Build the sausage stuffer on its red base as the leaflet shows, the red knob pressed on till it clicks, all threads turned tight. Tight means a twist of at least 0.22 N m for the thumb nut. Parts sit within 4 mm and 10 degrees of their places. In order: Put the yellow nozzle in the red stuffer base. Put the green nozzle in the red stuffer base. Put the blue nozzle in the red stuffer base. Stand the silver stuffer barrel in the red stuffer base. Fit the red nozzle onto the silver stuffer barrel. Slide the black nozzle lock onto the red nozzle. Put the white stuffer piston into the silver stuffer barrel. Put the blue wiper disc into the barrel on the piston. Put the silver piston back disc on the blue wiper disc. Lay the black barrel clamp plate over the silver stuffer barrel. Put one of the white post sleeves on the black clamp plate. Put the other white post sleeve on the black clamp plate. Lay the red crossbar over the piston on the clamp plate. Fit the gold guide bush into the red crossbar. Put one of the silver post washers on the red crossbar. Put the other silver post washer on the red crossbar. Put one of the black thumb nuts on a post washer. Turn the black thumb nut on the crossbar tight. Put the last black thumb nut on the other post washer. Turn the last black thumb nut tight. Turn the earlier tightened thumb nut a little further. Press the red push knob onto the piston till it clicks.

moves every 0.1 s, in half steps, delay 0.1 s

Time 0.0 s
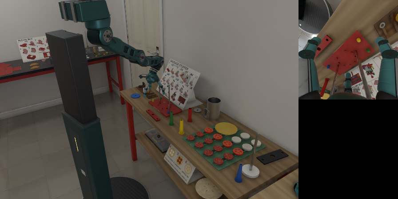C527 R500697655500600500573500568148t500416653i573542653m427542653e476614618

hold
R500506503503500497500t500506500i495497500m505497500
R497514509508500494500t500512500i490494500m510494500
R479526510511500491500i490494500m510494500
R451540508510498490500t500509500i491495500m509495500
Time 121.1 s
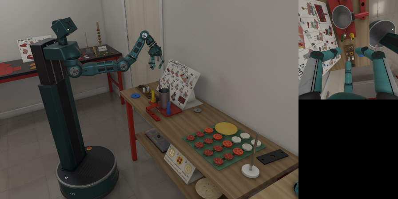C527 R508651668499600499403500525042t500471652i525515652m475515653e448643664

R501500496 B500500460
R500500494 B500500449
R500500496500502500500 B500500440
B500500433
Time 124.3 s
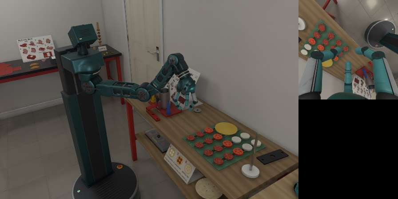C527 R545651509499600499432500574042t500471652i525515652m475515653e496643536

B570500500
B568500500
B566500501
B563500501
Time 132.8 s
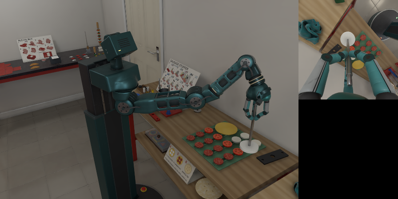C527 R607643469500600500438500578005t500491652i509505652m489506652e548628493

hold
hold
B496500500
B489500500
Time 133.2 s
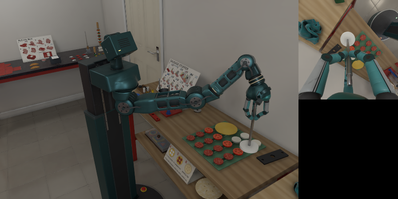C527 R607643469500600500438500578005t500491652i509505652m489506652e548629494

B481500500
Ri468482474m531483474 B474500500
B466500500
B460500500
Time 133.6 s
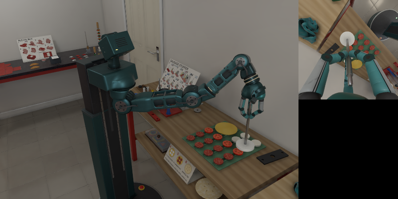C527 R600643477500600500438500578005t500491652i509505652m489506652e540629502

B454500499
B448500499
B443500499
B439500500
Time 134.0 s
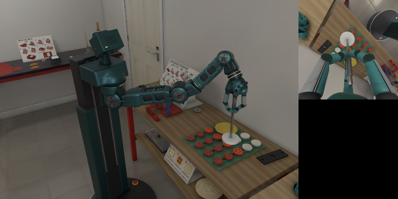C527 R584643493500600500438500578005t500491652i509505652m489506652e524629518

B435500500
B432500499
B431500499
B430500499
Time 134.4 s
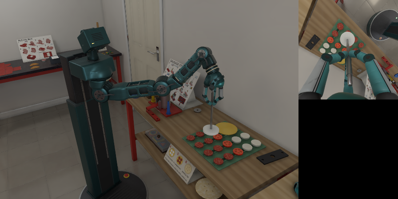C527 R563643515500600500438500578005t500491652i509505652m489506652e504629539

B430500499
B430500499
Rt500523485i468482474m531483474 B432500499
Ri468483474m532483474 B435500499
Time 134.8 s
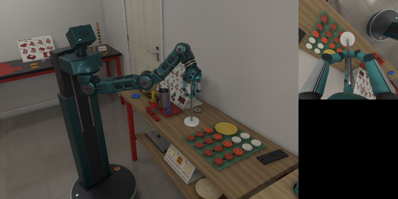C527 R542643537500600500438500579005t500491652i509505652m489506652e483629562

Ri468483474m532483474 B439500500
Ri468483474m532483474 B442500500
Ri468483474m532483473 B447500499
Ri468483474m532483473 B453500499
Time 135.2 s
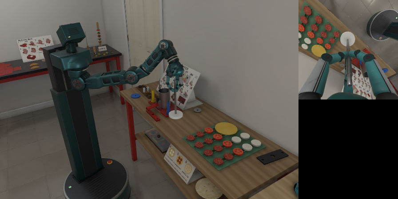C527 R524643556500600500438500579005t500491652i509505652m489506652e465629580

Ri468483474m532483473 B459500500
Ri468483474m532483473 B465500500
Ri468483474m532483473 B473500500
Ri468483474m532483473 B480500500
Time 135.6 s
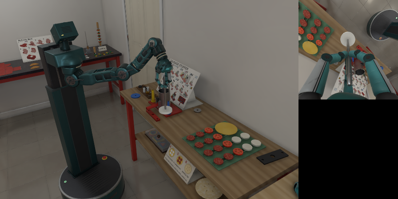C527 R513642567500600500438500579005t500491652i509505652m489506652e454629592

Ri468483474m532483473 B488500500
Ri468483474m532484473 B495500501
Ri468483474m532484473 B499500510
Ri468483474m532484473 B500500527
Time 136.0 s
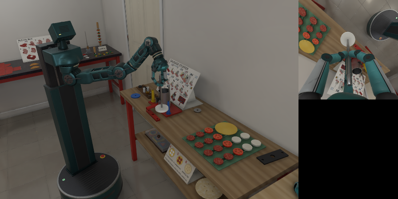C527 R511643570500600500438500579005t500491652i509505652m489506652e452629595

R501498504i468483474m532484473 B501500545
Ri468483474m532484473 B500500557
Ri468483474m532484473 B500500560
R497496503i468483474m532484473 B500500556
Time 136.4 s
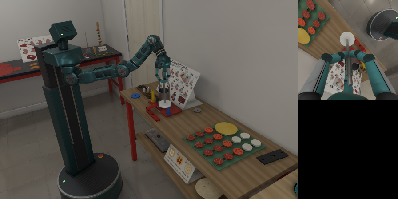C527 R519643593500600500428500569005t500491652i509505652m489506652e456628611

Ri468483474m532484473 B500500543
Ri468483474m532484473 B500500526
R498496494i468483474m532484473
R499496494i468483474m532484473
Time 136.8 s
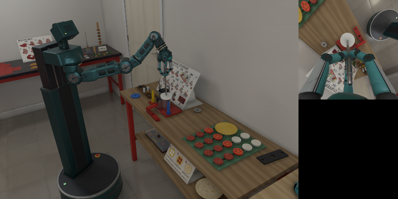C527 R521643611500600500420500560005t500491652i509505652m489506652e458629620

Ri468483474m532484473
Ri468483474m532484473
Ri468483474m532484473
Ri468483474m532484473
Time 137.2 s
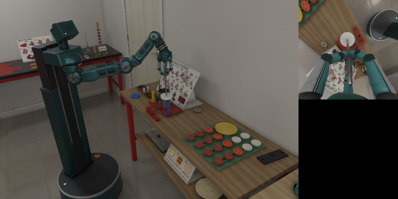C527 R521643610500600500420500561005t500491652i509505652m489506652e458628620

Ri468483474m532484473
Ri468483474m532484473
Ri468483474m532484473
Ri468483474m532484473
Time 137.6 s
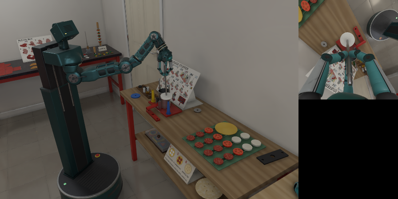C527 R521643610500600500420500561005t500491652i509505652m489506652e458628620

R500490500i468483474m532484473
R504476500i468483474m532484473
R510458501500500496500i468483474m532484473
R517438504498498489500i468483475m532484473
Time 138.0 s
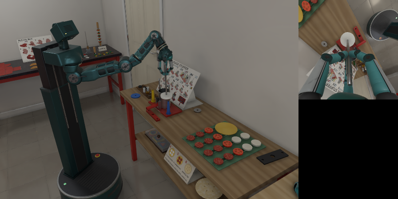C527 R523638610501600500420501561005t500491652i509505652m489506652e456622620

R524426516498494482500i468483475m532484473
R530426540498488478500i468483475m533484473
R531436566499484475500i468483474m533484472
R526452585499482475500i468483474m533484472
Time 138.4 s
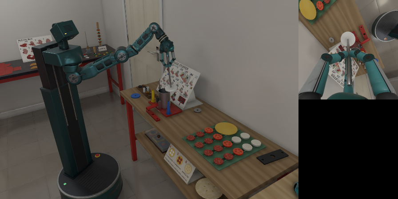C527 R528625616513599499417511555005t500491652i509505652m489506652e451606624

R522472597502482480500i468483474m533484472
R512488600502482487500i468483474m533484472
R497502598501482494500i468483474m533484472
R482524589500486504500i468483474m533484472
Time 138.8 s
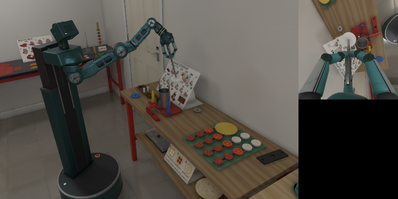C527 R533621637525597502413522543005t500491652i509505652m489506651e450608634

R470544570498490515500i468483474m533484472
R463558535497498525500i468483474m533484472
R461562505496504528500i468483474m533484472
R467556485497506525500i468483474m533485472
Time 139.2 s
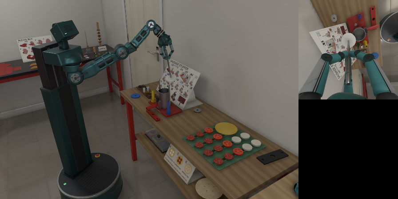C527 R525633650509600501408508539005t500491652i509505652m489506651e451614640

R476544480499504517500i468483474m533485472
R484530486499502510500i468483474m533485472
R490520495i468483474m533485472
R494512499i468483474m533485472
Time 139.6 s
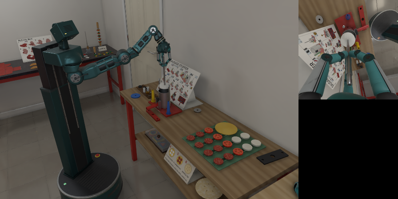C527 R522641647500600500409500541005t500491652i509505652m489506651e453622640

R497508499i468483474m533485472
Ri468484474m533485472
Ri468484474m533485472
Ri468484474m533485472
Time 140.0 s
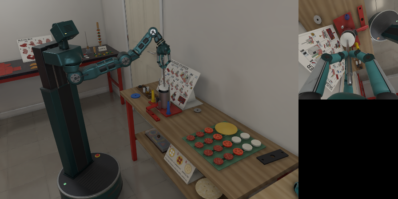C527 R521643647500600500409500541005t500491652i509505652m489506651e454624640

Ri468484474m533485472
Ri468484474m533485472
Ri468484474m533485472
Ri468484474m533485472
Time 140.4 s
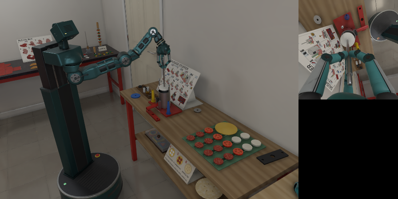C527 R521643647500600500409500541005t500491652i509505652m489506651e454624640

Rt500523486i468484474m533485472
Ri468484474m533485472
Ri467484474m533485472
Ri468484474m533485472
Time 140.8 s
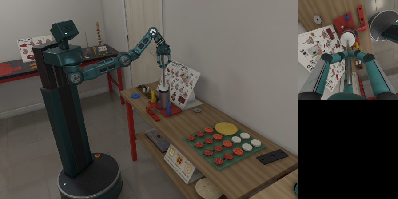C527 R521643647500600500409500541005t500490652i509505652m489506651e454624640

Ri468484474m533485472
R497496499i468484474m533485472
Ri468484474m533485472
Ri468484474m533485472
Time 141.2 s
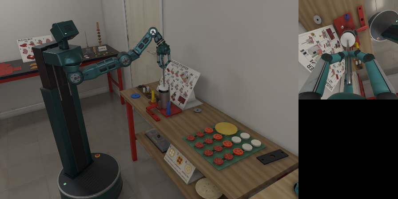C527 R521643647500600500409500541005t500490652i509505652m489506651e454624640

Ri468484474m533485472
R499496498i468484474m533485472
Ri468484474m533485472
R499500498497502499500i468484474m533485472
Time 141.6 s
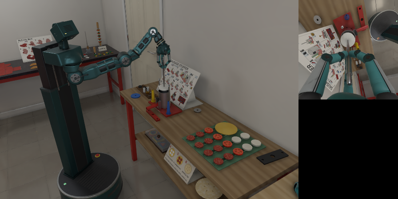C527 R521643646500600499409500541005t500490652i509505652m489506651e454624640

R499504498494502501500t501523485i468484474m533485472
R497508499t501523485i468484474m533485472
R497506499497500499500t501523485i468484474m533485472
R498508501t501523485i468484474m533485472
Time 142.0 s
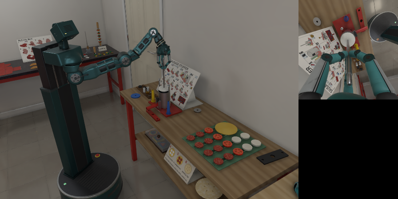C527 R521645646499600496409501542005t500490652i509505652m489506651e454626641

R498508501t501523485i468484474m533485472
R499508498t501523485i468484474m533485472
R499506498i467483474m533485472
R499506498i467483474m533485472
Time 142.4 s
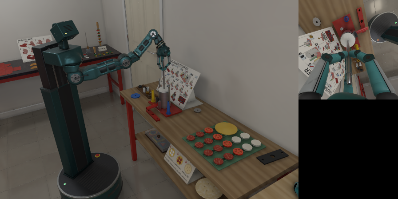C527 R521647646499600496409501542005t500490652i509505652m489506651e454629641

R497508499i468483474m533485472
R498508501i468483474m533485472
R500506500i467483474m533485472
R500504500i467483474m533485472
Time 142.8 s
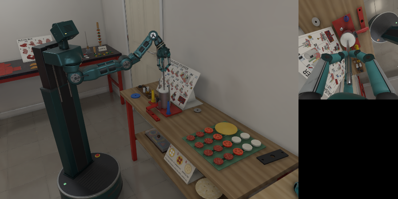C527 R521649646499600496409501542005t500490652i509505652m489506651e455631641

R497500499i467483474m533485472
Rt501523486i467483474m533485473
Rt501523486i467483474m533485473
Rt501523486i467483474m533485473
R500510500t501523485i467483473m533485472
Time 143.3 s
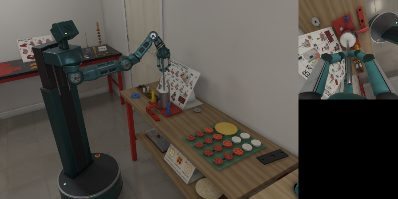C527 R521650646499600496409501542005t500490652i509505653m489506651e455632641

R499526498t501523485i467483473m533485472
R499540498t501523485i467483473m533485472
R500548500t501523485i467483473m533485472
R498554501t501523485i467483473m533485472
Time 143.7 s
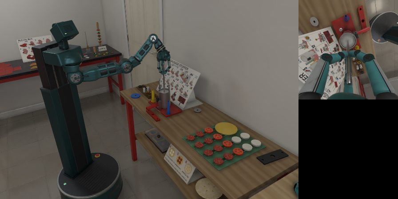C527 R521657646499600496409501542005t500490652i509505653m489506651e455641641

R497554499t501523485i467483473m533485472
R497552499t501523485i467483473m533485472
R500550500i467483473m533485472
R500546500i467483473m533485472
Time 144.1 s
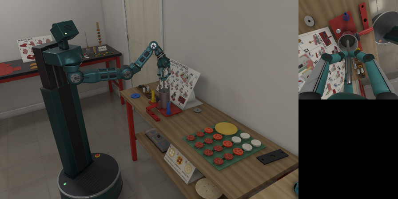C527 R521669646499600496409501542005t500490652i509505653m489506651e454652641

R497538499i467483473m533485472
R497526499i467483473m533485472
R500516500i467483473m533486472
R500506500i467483473m533486472
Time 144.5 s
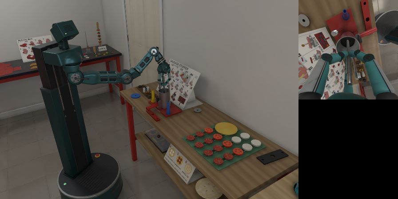C527 R521677646499600496409501542005t500490652i509505653m489506651e453658641

Ri467483473m533486472
Rt501523486i467483474m533486473
Rt501523486i467483474m533486473
R499502498t501520488i471485478m529486477
Rt500509496i487493493m514494493
Rt500499500i500500501m500500501
Rt500499500i501501500m499500500
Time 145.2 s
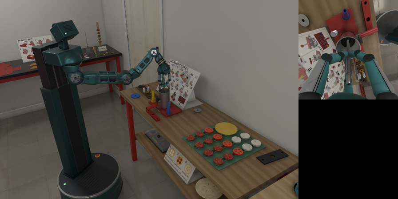C527 R521678646500600496409501542007t500489653i510506653m488507652e453658641

Rt500499499i501501499m499501499
Rt500499499i502501499m499501499
Rt500496499i504502499m497502499
R498500501t500488500i510506500m491505500
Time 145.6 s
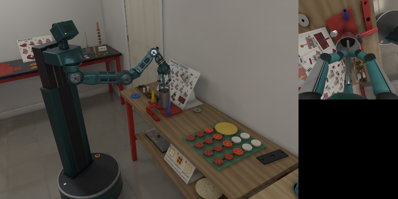C527 R521678646499600496409501542012t500487652i512507652m486508652e453658641

Rt500484500i513508500m485509500
Rt500482501i516509501m483510501
Rt500483500i516509500m483510501
Rt500483500i517510500m484509500
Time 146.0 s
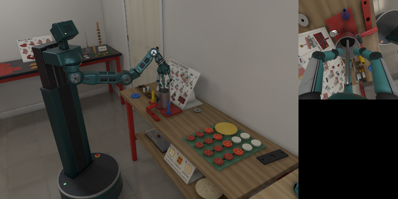C527 R521678646499600496409501542050t500467653i528516653m469518652e453658641

Rt500482500i517510500m484509500
Rt500482500i517510500m484509500
Rt500485500i514508500m487508500
Rm493504500
